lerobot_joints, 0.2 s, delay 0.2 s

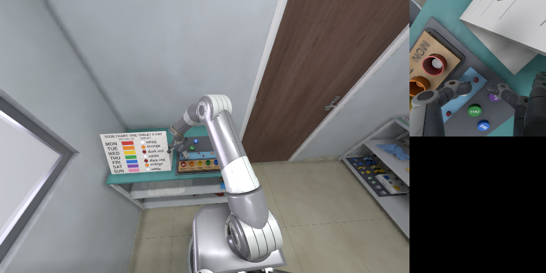R joints -11 58 21 91 -40 37 0, 612 272 47, 7 6 -100, 78 62 9, 22, tips 0 -24 158, 30 122 159, 0 22 160, -30 120 161. Torso joints 874. Base. Camera 17 149 920, 65 -6 -76, -10 -100 0
{"j1.pos": -10.7, "j2.pos": 57.6, "j3.pos": 20.6, "j4.pos": 91.1, "j5.pos": -40.3, "j6.pos": 36.9, "j7.pos": -0.2, "grip.pos": 14, "thumb_x.pos": 0.0, "thumb_y.pos": -23.8, "thumb_z.pos": 157.7, "index_x.pos": 30.3, "index_y.pos": 122.2, "index_z.pos": 159.3, "middle_x.pos": 0.0, "middle_y.pos": 21.5, "middle_z.pos": 159.8, "ring_x.pos": -30.3, "ring_y.pos": 120.4, "ring_z.pos": 160.8, "t1.pos": 874.1, "forward.pos": 0.0, "left.pos": 0.0, "turn_left.pos": 0.0}

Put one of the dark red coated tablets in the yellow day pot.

{"j1.pos": -10.8, "j2.pos": 58.4, "j3.pos": 20.3, "j4.pos": 90.6, "j5.pos": -40.4, "j6.pos": 36.3, "j7.pos": 0.0, "grip.pos": 14, "thumb_x.pos": 0.0, "thumb_y.pos": -24.1, "thumb_z.pos": 156.8, "index_x.pos": 30.3, "index_y.pos": 125.1, "index_z.pos": 156.5, "middle_x.pos": 0.0, "middle_y.pos": 21.7, "middle_z.pos": 159.7, "ring_x.pos": -30.3, "ring_y.pos": 124.4, "ring_z.pos": 156.5, "t1.pos": 874.0, "forward.pos": 0.3, "left.pos": 0.0, "turn_left.pos": 0.0}
